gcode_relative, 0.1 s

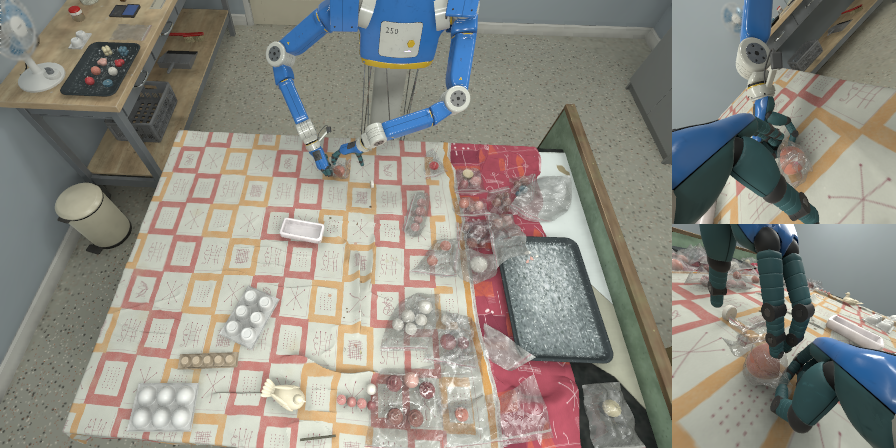R 451 -252 754, -8 40 -91, 98 19 0, 0, tips 18 38 106, 19 50 108, 7 45 63. L 449 -177 829, 0 0 -100, 9 100 0, 96, tips 15 12 123, 21 -106 124, 4 -106 125. Base. Camera 1497 -142 2072, -51 -4 -86, -7 100 -1

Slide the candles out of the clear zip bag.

T1 G91 G1 X0.3 Y-0.2 Z-0.3 A0.6 B0.0 C0.0 S0.0
T2 G91 G1 X0.4 Y-0.6 Z-4.1 A0.0 B0.0 C-0.4 S96.0
